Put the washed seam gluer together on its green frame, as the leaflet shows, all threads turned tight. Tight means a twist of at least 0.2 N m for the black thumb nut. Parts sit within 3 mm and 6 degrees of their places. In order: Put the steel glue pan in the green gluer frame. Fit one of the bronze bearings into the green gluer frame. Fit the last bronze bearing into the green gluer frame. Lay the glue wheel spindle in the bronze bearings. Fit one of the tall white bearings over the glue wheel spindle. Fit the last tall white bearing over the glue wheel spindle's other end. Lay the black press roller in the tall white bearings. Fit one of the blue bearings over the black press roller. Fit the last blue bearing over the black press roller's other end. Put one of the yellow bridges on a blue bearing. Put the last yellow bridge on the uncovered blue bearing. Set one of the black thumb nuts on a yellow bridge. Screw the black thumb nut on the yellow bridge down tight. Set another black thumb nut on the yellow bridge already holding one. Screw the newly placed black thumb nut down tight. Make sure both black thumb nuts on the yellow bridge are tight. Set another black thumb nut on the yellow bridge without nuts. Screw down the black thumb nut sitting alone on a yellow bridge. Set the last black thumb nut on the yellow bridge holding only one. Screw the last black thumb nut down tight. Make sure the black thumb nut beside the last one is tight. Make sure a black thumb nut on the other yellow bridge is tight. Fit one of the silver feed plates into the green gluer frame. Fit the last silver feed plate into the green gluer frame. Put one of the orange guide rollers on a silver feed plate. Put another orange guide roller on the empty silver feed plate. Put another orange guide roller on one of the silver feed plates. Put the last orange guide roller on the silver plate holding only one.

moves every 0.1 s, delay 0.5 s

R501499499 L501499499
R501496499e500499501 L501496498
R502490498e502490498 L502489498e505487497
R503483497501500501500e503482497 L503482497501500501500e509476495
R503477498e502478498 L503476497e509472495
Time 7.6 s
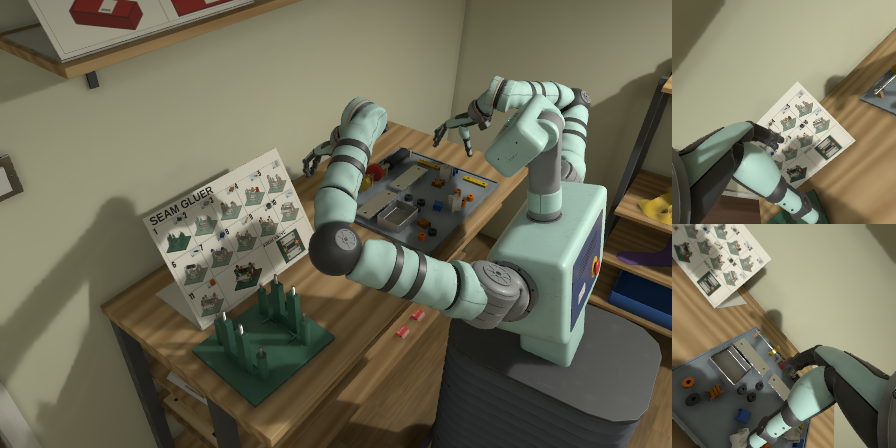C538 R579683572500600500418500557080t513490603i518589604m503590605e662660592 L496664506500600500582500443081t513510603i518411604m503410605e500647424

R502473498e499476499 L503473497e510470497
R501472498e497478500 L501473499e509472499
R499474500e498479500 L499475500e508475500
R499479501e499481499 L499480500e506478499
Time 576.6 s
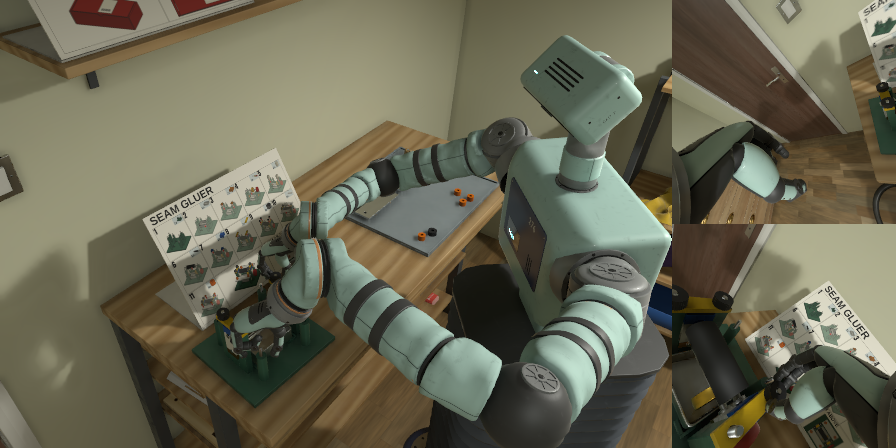C538 R466709474501600500404501527022t512522604i521556605m506556605e531675532 L471661382500600500600500504021t513484604i513438605m505463562e549622332

R500498501499451500500i499500500
R501498501499451500500
R500498500499451500500t501502500i499498500m500498500
R501498499500451501500t501504500i500496500m500496500
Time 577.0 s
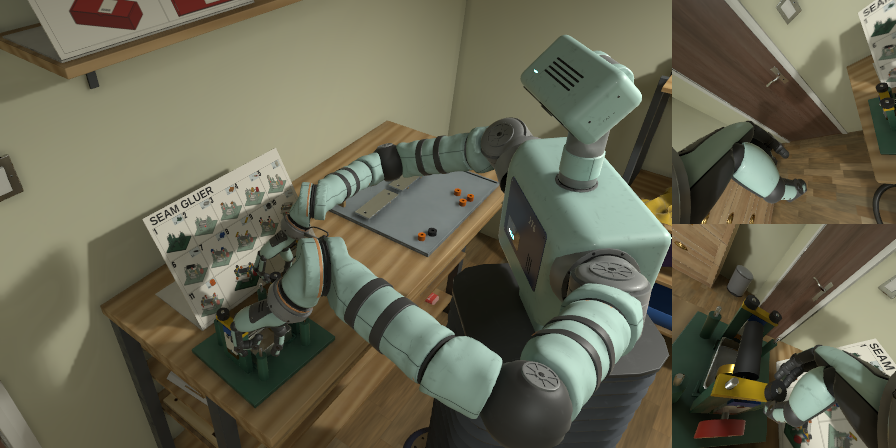C538 R466709474500600501407501463028t512519604i521560605m506559605e534673540 L471661382500600500600500504021t513484604i513438605m505463562e549622332

R502498499499455501500i500496500
R502498499499473500500t500503500i500496500m500496500
Rt500503500i500496500m500496500
R502498501t500498500i500496500m500496500
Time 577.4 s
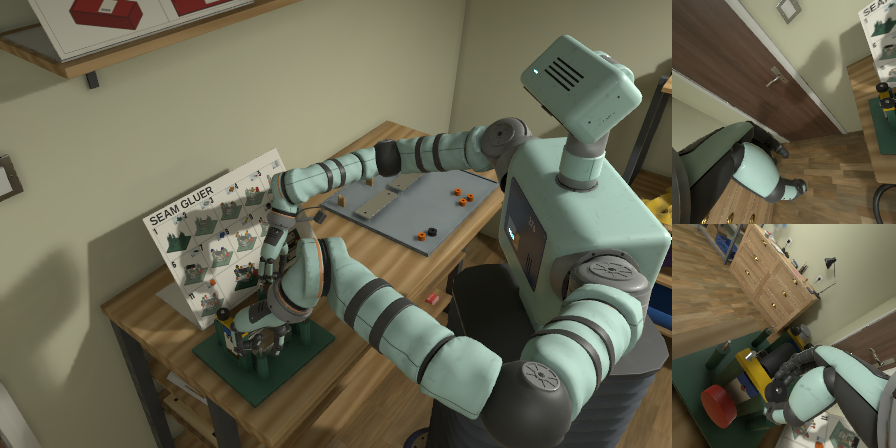C538 R466709475501600501466501406030t512518604i520560605m506560605e530670536 L471661382500600500600500504021t513484604i513438605m505463562e549622332

R502498501501505500500i500501500m500498500
R501499501501522500500t501509498i499496499m500497499
R501499502501540500500t502520495i499491497m499492497
R501498502500547500500t503527491i498487496m499488495e519510532
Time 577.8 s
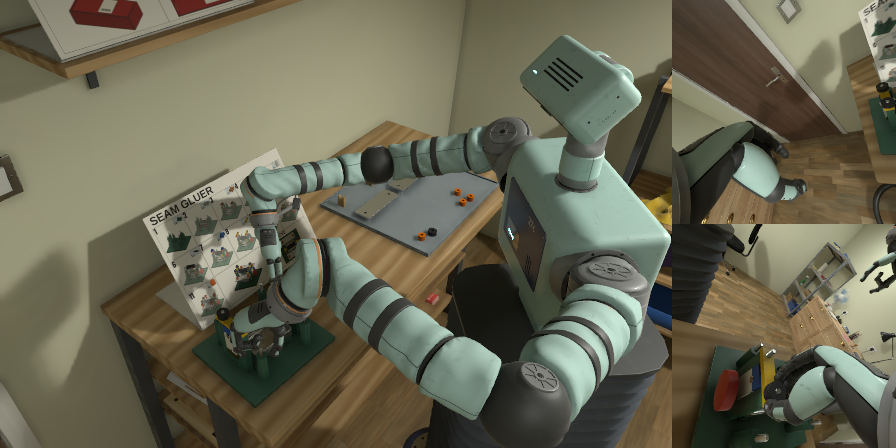C538 R465709474500600499518499402022t513521604i520556605m506556605e525667526 L470661382500600500600500504021t513484604i513438605m505463562e549622332

R501498501499549501500t503524491m499488494
R501498501499549501500t504524491i498486495m500486494
R501498500499548500500e506501508
R501498500500548500500
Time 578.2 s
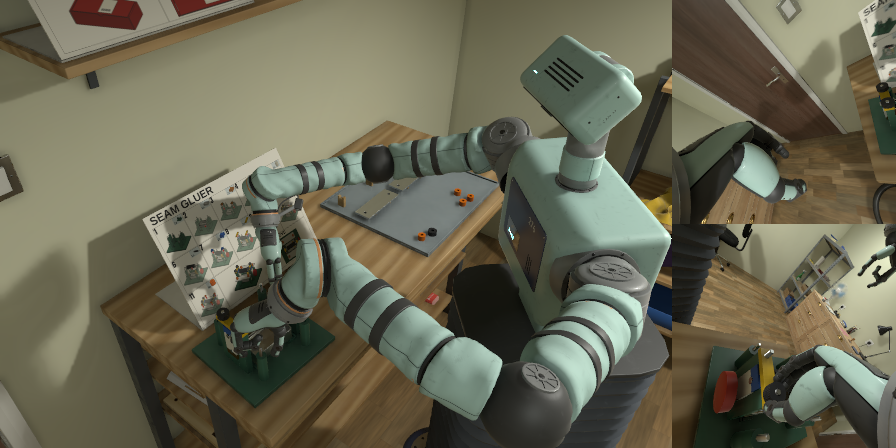C538 R465709474501600500503500400021t513520604i520555605m506554605e527668530 L471661382500600500600500504021t513484604i513438605m505463562e549622332

R501498500500549500500
R501498501500549500500
R501498501500549501500t508524491
R501498501500549500500
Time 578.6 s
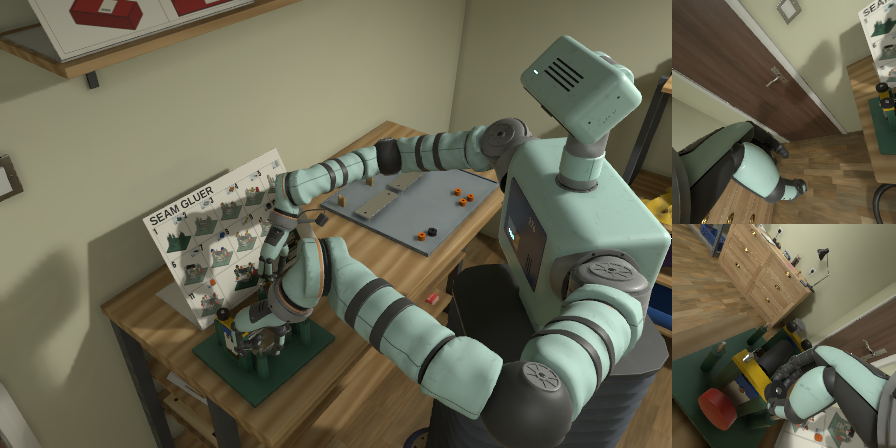C538 R466709474501600500429501430017t511524604i521554605m506555605e534671542 L471661382500600500600500504021t513484604i513438605m505463562e549622332

R502498501500545500500
R502498501501528501500
R502498501501510500500t510524491m498485493
hold
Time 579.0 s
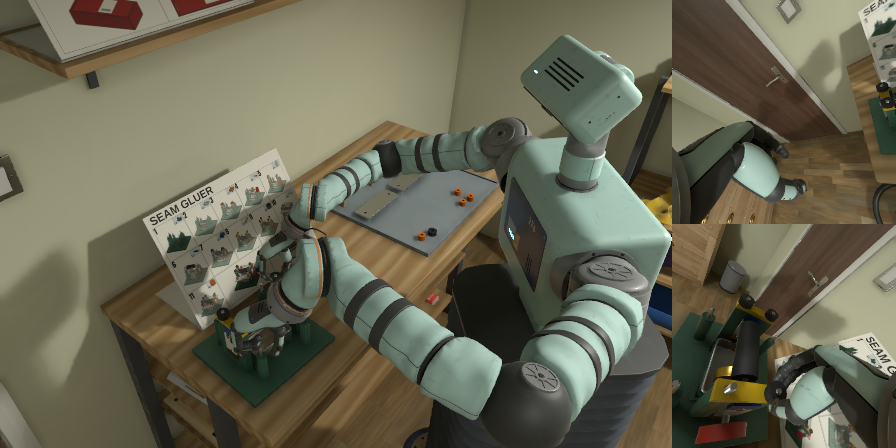C538 R466709474501600500400501497017t509524604i521553605m507555605e531672535 L471661382500600500600500504021t513484604i513438605m505463562e549622332

hold
Rt509520494i497490497m498488495
Rt503508498i499496499m499495498
Rt500499500i500501500m501500500
